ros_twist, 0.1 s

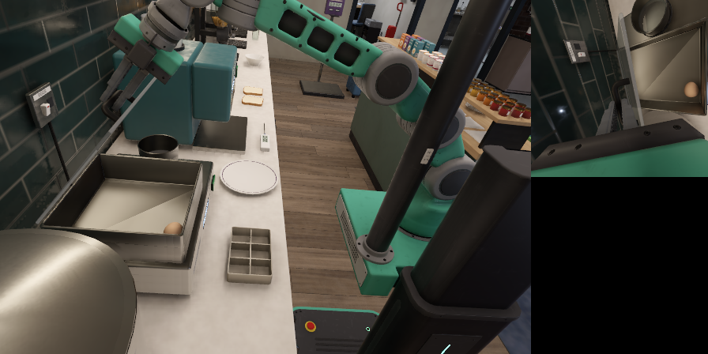R 4 737 1287, -5 60 -80, 0 -80 -60, 12. Camera -563 489 1539, 81 -8 -57, -2 -99 12

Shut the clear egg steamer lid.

twist: {linear: {x: 0.005, y: -0.140, z: -0.117}, angular: {x: -0.18, y: -0.02, z: 0.01}}
gripper: {position: 0.009}
